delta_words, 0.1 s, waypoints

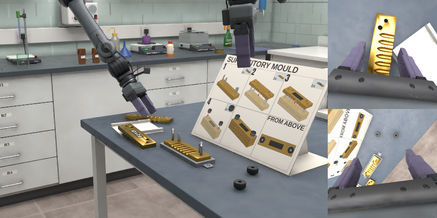R 192 122 959, 13 99 6, -29 10 -95, 94. L -60 404 1524, 56 77 -29, -35 -9 -93, 68. Base. Camera 438, 0 25 97, 100 0 0

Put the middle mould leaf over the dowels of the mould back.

R right 0 tipaway 0 L left 1 down 8 tipaway 0 close 8
